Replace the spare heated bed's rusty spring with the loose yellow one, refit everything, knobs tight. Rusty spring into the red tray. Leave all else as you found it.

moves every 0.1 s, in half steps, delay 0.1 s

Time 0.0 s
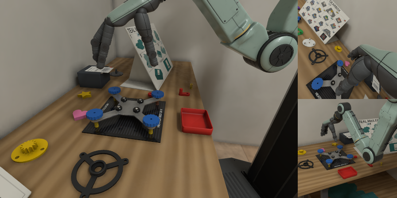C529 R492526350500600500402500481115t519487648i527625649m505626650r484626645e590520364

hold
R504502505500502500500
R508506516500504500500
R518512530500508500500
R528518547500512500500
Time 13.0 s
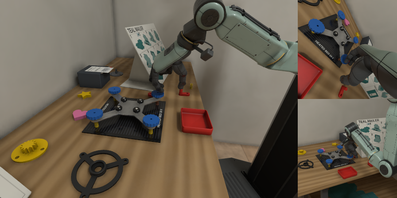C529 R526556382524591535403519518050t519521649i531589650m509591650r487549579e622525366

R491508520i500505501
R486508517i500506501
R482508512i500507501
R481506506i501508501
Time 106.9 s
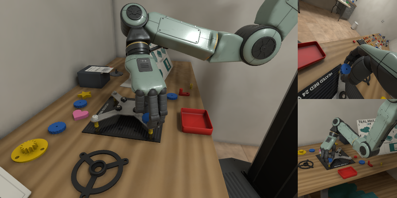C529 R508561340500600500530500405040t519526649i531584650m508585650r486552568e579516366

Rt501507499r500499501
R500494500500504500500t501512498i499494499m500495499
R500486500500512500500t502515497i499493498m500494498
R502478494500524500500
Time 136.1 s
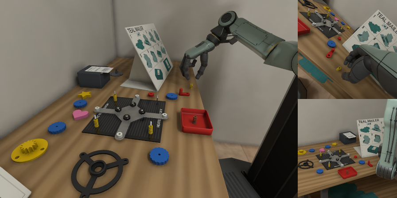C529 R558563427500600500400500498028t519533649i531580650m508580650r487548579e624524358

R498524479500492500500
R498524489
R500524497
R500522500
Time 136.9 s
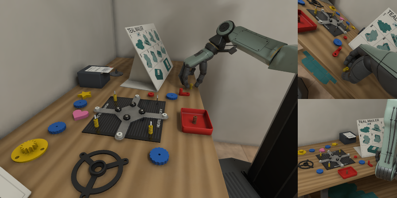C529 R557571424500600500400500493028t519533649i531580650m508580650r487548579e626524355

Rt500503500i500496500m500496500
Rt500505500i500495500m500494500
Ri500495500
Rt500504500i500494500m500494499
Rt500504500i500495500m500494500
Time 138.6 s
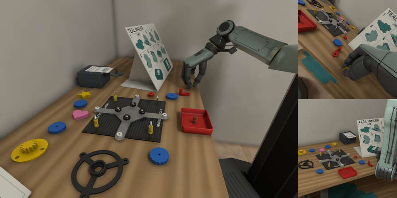C529 R557570424500600500400500493002t520544648i531565650m508565649r487548574e626524355

R500458500
R500458500t501506499m499497499r500501497
R500466500
R500478500r500501497
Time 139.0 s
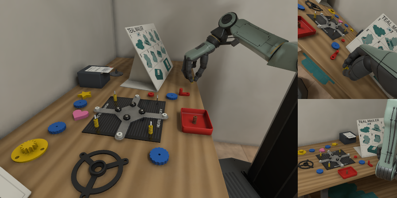C529 R557564423500600500400500494002t519544648i531565650m508565649r487549572e625524356

hold
Rr500502499
hold
hold
R499492502
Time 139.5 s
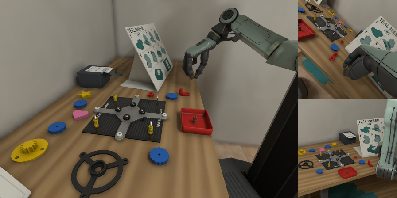C529 R557560423500600500400500493002t519544649i531565650m507565649r487551568e625524357

R499480502
R498468499
R495460494
R484456484500502500500
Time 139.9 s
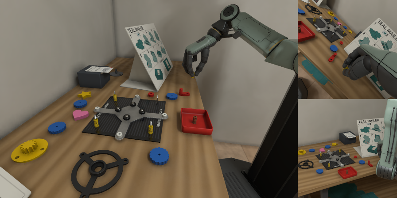C529 R557556424500600500400500493002t519544649i531565650m507565649r487552568e624524358

R471460472500504500500
R452472456500506500500
R437484443499508502500
R434494438499510502500
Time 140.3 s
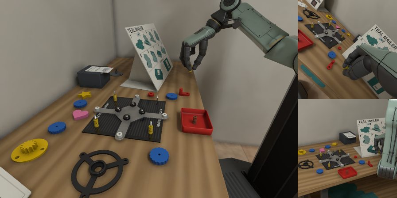C529 R552548419500600501400500496002t519544649i531565650m507565649r487552568e625524359

R434500438499510502500t500507498i499496499r500500499
R434500438499508502500t500508497m500497498
R432500437499508502500i499495498m500496498
R430502436499510502500t501509497i499494498m500495498
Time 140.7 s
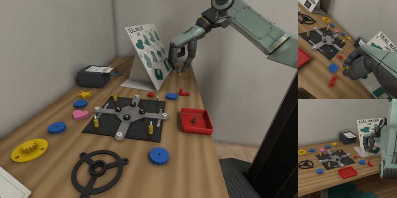C529 R536547404501600500400501503001t519545648i531565650m507565649r487552568e628524360

R430504433499510502500
R432510437500510503500
R444518448500510503500
R459528464499506502500
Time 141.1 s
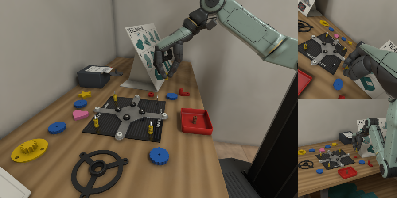C529 R523547391501600500401501510001t519545648i531565650m508565649r487552567e625525364

R477532481499504502500
R491532491
R500524497
R500516500
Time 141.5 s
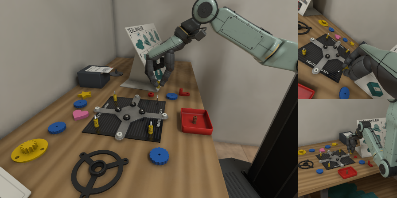C529 R515553384501600500401501515001t519545648i531565650m508565649r487552567e624525365

hold
hold
hold
hold
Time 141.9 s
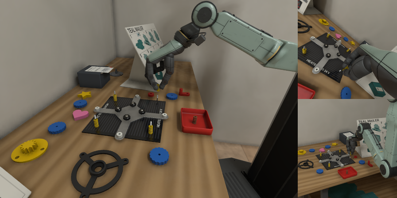C529 R515556384500600500401500515001t519545648i531565650m508565649r487552567e625525364

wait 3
R500502497499500502500
R501506496498500503500
R501510491498500503500
R501512491498500503500
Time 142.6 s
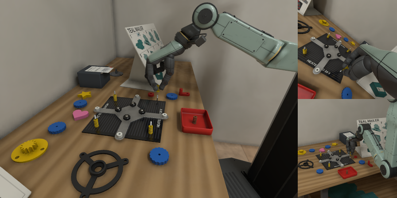C529 R515557383499600499401499515001t519545648i531565650m508565649r487552567e626525364

R501512496
R501512498499500502500
R500512500
R500510500
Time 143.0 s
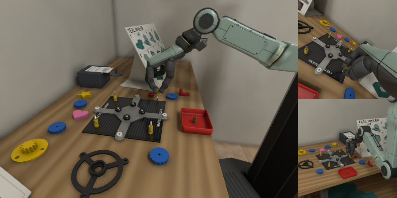C529 R515560382497600498401498515001t519545648i531565650m508565649r487552567e628524364

R500508500
R500506500
hold
hold
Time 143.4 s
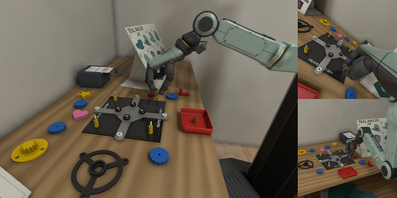C529 R515561382497600498401497515001t519545648i531565650m508565649r487552567e629524364

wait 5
R500508500
R500516500
R500524500
R500528500
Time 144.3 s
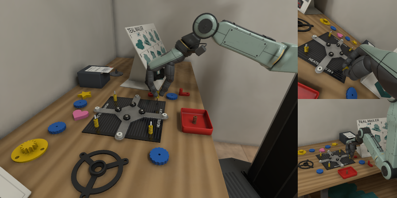C529 R515563382497600498401498515001t519545648i531565650m508565649r487552567e629524364

R500528500
R500522500
R500516500
R500510500
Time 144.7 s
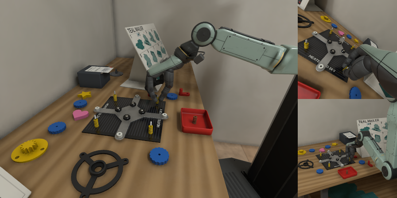C529 R515569382497600498401498515001t519545648i531565650m508565649r487552567e630524363

hold
hold
hold
Rt501504499i499497499m500498499
Rt500499500i500499500m500499500
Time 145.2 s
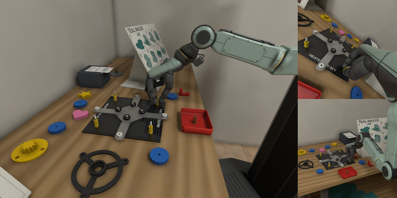C529 R515570382497600498401497515001t519545648i531565650m508565649r487552567e630524363

Ri500501500m500501500
hold
Rt500500499i500502500m500502500
R500498500t500499500
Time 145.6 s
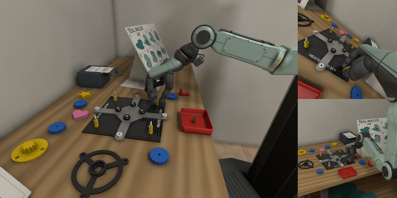C529 R515570382497600498401497515004t519543648i531566650m508566650r487552567e630524363

R500492500t500495500i500506500m500506500r500500501
R500482500501500498500t500491501i501513500m500512500r500498505
R500466500t500489501i499514500m500514500r500497508
R498454499502500497500t500488500i499512500m500513500r500497508
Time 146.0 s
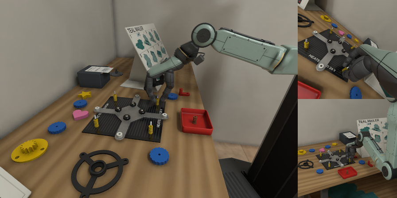C529 R515568382497600498401498515014t519539648i531572650m508572650r487551569e630524363

R495450497t500488500i499510500m500511500r500499506
R489454492502500497500t500488500i500510500m500510500r500500504
R482468487t500488500i500511500m500510500r500500503
R477482484t500488500i500511500m500511500
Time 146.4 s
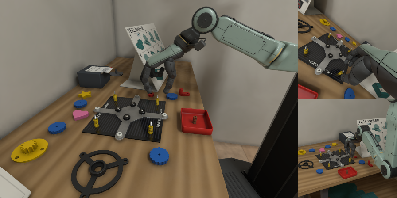C529 R514558381499600500401499515044t519524649i531587650m508587650r487548578e626525364

R473492479t500488500i500511500m500511500
R473498479t500488500i500511500m500511500
R472500478t501488500i500511500m500511500
R471500479t501489500i500511500m500511500
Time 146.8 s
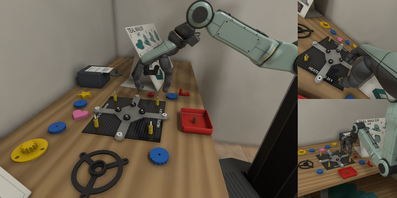C529 R509555377500600500401500515072t519510649i531601650m508601650r487548579e620525366

R471500479t500489500i500511500m500511500
R472500478t500489500i500511500m500511500
R472500478t500489499i500509500m500511500
R471498479t500492499i500506500m500511500
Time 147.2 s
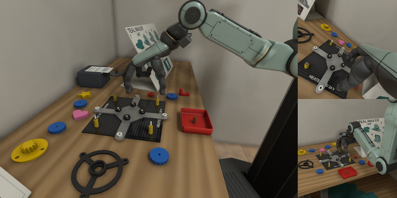C529 R503556373500600500401500515097t519497649i531614650m508613650r487548579e615525366

R472500478i500505499
R472500478i500504499
R475504480500498500500
R476508483
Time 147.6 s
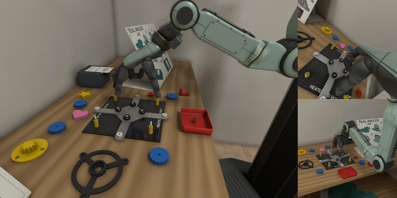C529 R496556367500600500401500515115t519487648i531624650m508625650r487548579e609524366

R482514487
R489516492
R493516495
R497514498
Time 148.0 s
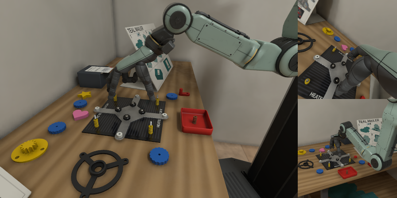C529 R492558364500600500401500514115t519487647i531625649m508626650r487548579e605524366

R500508500
hold
hold
hold
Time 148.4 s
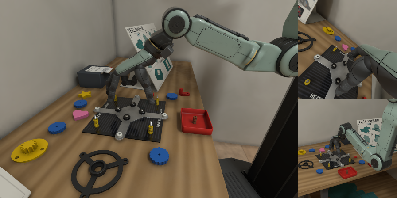C529 R491560364500600500401500514115t519487647i531625649m508626650r487548579e606524365

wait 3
R500508500
R500516500
R500524500500498500500
R500530500
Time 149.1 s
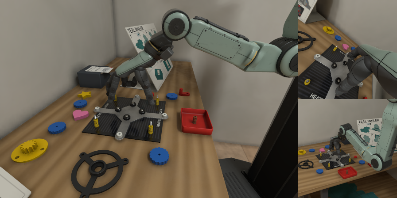C529 R491562364500600500401500514115t519487647i531625649m508626650r487548579e606524366

R500532500
R500530500
R500522500
R500516500
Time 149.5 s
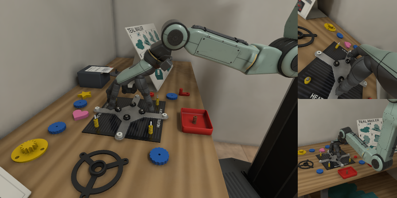C529 R491569364500600500401500513115t519487647i531625649m508626650r487548579e607524366

hold
hold
hold
Rt500508501i500497501m500497500
Rt500509501i500493501m500493500
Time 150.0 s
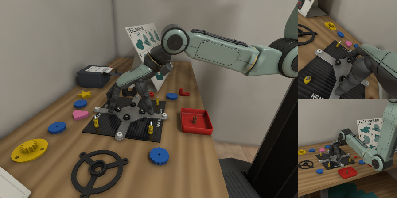C529 R491571364500600500401500513115t519487648i531625649m508626650r487548579e607524366

Rt500508501i500490501m500490500
Rt500505500i500490500m500489500
Rt500502500i500502500m501500500
Rt500511502i499500501m500498501r500500499
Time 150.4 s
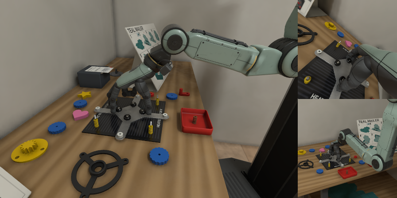C529 R491571364500600500401500513102t519496649i531616650m508617650r487548579e607524366

Rt500522502i499495501m500494500r500500496
Rt501529502i499487502m500488500
Rt501526501m500486500r500500496
R498496499i499488502m500486500r500500497
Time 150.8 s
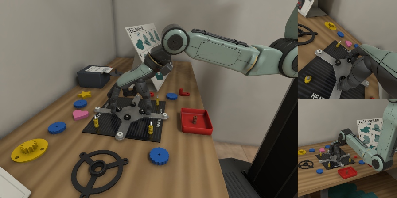C529 R492571364500600500401500513100t519499649i531617651m508618650r487548576e607524366

R500492500t501526500r500500497
R500486500r500501497
R500476500r500501497
R500468500
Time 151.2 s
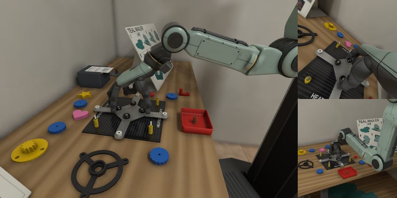C529 R491569364500600500401500513097t520500649i532616651m506618650r487549572e607524366

R500462500t500524500r500501497
R500462500
R500464500
R500468500m503485500r500501498
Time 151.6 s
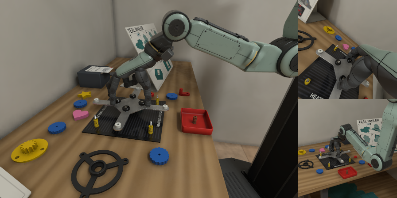C529 R491561364500600500401500513097t520500649i532615651m506618650r487550569e606524366

R500478500498498499500
R497488500500494500500
R499494502500486500500
R500496500500476500500
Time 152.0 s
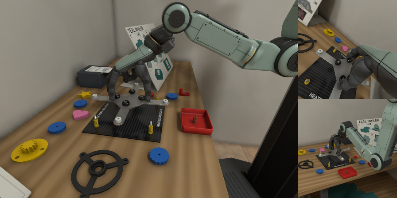C529 R491557364500600500400500510097t520500649i533615651m507618650r487551567e605524366

R502498501500468500500
R500500503500466500500
R499500502500464500500
R499498502500464500500t499524501i496490501r500501500
